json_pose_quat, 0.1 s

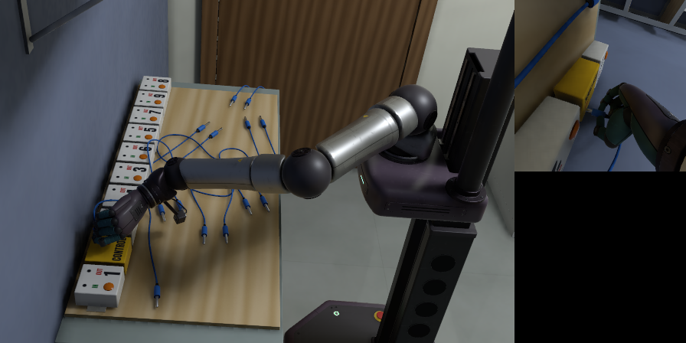R 766 213 87, 91 3 -41, -1 100 5, 1, tips 15 34 106, 19 56 108, 7 45 64, -10 43 57, -22 41 52. Base. Camera 439 1262 1111, -2 -79 -61, -100 -3 7
{"arm": {"position": [0.766, 0.213, 0.087], "rotation": [0.544, 0.010, 0.839, 0.026], "gripper": 0.001, "thumb": [0.015, 0.034, 0.106], "index": [0.019, 0.056, 0.108], "middle": [0.007, 0.045, 0.064], "ring": [-0.010, 0.043, 0.057], "little": [-0.022, 0.041, 0.052]}, "base": [0.000, 0.000, 0.000]}

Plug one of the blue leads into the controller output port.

{"arm": {"position": [0.766, 0.213, 0.071], "rotation": [0.543, 0.009, 0.839, 0.024], "gripper": 0.000, "thumb": [0.021, 0.053, 0.094], "index": [0.024, 0.034, 0.092], "little": [-0.021, 0.041, 0.052]}}
